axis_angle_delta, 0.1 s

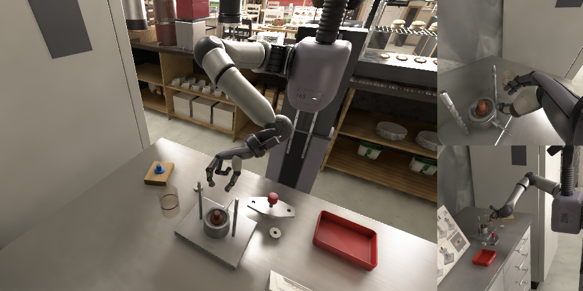R 554 -106 112, 70 6 -71, 14 -99 6, 27, tips 12 20 105, 20 59 106, 5 59 105, -8 34 55. Base. Camera 888 68 510, -71 -38 -59, -48 87 2

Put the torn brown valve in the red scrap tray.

position: 0.4 1.6 -0.2; rotation: 0.33 -0.46 -0.82 8.5; gripper: 2.7; thumb: 0.0 0.0 0.0; index: 0.0 -0.1 0.0; middle: 0.0 -0.1 0.0; ring: 0.0 0.0 -0.1
base: 0.0 0.0 0.0
